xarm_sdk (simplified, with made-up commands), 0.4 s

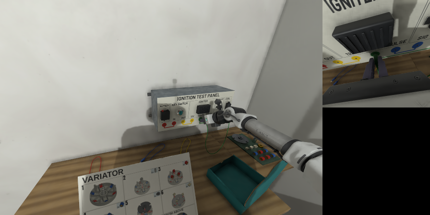R 824 -311 284, 79 17 -59, 21 -98 0, 12. Base. Camera 260 -6 632, 91 -6 -41, -7 -100 0
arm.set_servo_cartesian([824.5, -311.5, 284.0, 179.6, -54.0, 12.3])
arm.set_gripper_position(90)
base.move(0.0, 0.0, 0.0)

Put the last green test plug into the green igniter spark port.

arm.set_servo_cartesian([839.5, -308.2, 284.6, 179.2, -54.9, 12.7])
arm.set_gripper_position(2)
base.move(-0.1, 0.0, 0.0)
